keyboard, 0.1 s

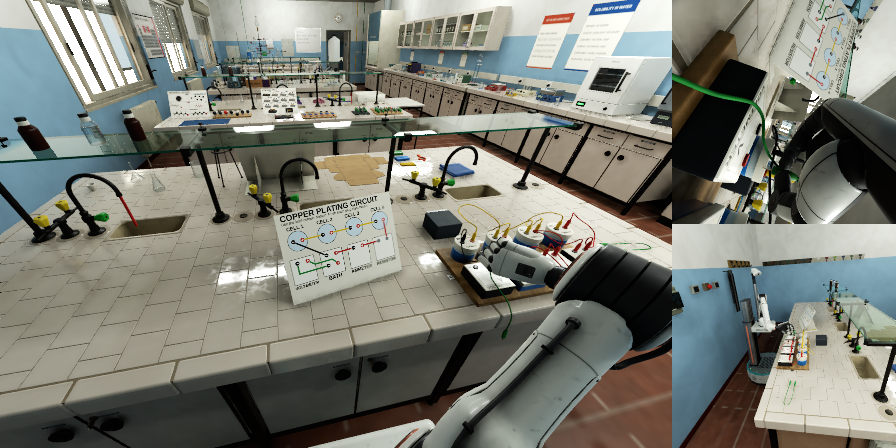R 534 579 637, 14 32 94, -98 -6 17, 0, tips 25 52 155, 26 78 157, 9 64 90, -14 61 80, -31 59 72. Base. Camera 1599, 0 58 81, 100 0 0

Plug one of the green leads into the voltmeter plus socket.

> f3 s1 k1
